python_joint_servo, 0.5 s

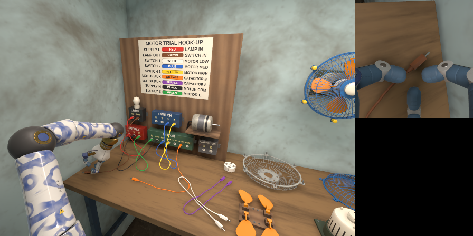R joints 104 -36 113 99 66 86 -61, 400 338 36, -22 51 -83, 64 72 27, 22, tips 0 -19 133, 17 10 133, -16 10 133. Torso joints 327. Base. Camera -66 -306 547, 88 35 -33, 37 -93 2
arm.servo_j([1.817, -0.623, 1.966, 1.736, 1.147, 1.493, -1.062])
arm.gripper.move(0.022)
arm.move_thumb(0.000, -0.019, 0.133)
arm.move_index(0.017, 0.010, 0.133)
arm.move_middle(-0.016, 0.010, 0.133)
torso.move(0.327)
base.move(0.000, 0.000, 0.000)

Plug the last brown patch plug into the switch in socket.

arm.servo_j([1.823, -0.639, 1.985, 1.747, 1.170, 1.480, -1.086])
